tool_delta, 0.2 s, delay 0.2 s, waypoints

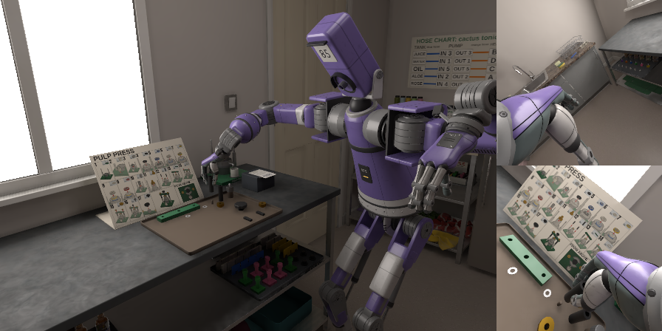R -177 505 1440, 0 100 0, -84 0 54, 12, tips 15 32 124, 23 60 125, 6 57 125, -10 43 56. L 370 289 686, 0 100 0, 84 0 55, 96, tips 15 12 123, 21 -106 124, 4 -106 125, -13 -107 122. Base. Camera 611, -1 29 96, 100 3 0

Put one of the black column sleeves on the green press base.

R500500488501501500488t501510497i499494498m500496498r500500500 B500500500
